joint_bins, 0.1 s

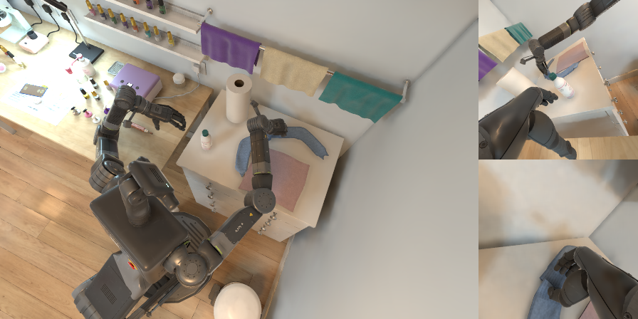R joints 97 4 -70 54 34 -81 80, 753 -28 355, 17 13 -98, 87 -49 8, 34, tips 15 22 124, 21 71 125, 4 72 125, -13 72 122, -28 74 109. L joints 39 54 19 130 96 -99 -4, 392 280 431, 11 -14 -98, -63 75 -18, 96, tips 15 12 123, 21 -106 124, 4 -106 125, -13 -107 122, -28 -104 102. Torso joints 136. Base. Camera 148 -302 1397, 33 25 -91, 69 -73 5

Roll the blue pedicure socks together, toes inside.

129 125 128 123 127 127 131 90 128 128 128 128 128 128 128 128 128 128 128 128 128 128 128 128 128 128 128 128 128 128 255 128 128 128 128 128 128 128 128 128 128 128 128 128 128 128 128 128 128 128
